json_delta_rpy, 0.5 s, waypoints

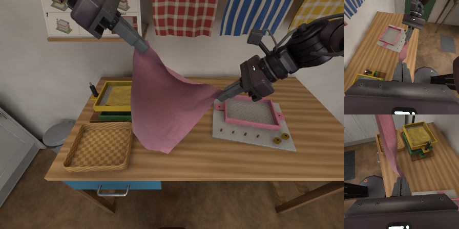R 471 -147 311, 17 62 -77, 98 -21 5, 2. L 466 64 458, 13 -66 -74, -99 -12 -6, 2. Base. Head 0 47. Camera 134 -1 595, 68 0 -73, 0 -100 0

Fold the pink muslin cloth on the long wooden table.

{"right": {"position": {"x": -26.8, "y": -21.4, "z": 40.0}, "rotation": {"roll": -11.5, "pitch": 0.3, "yaw": 5.3}, "grip": 0.00}, "left": {"position": {"x": -22.3, "y": 14.8, "z": -23.8}, "rotation": {"roll": -8.1, "pitch": -2.8, "yaw": -4.5}, "grip": 0.00}}
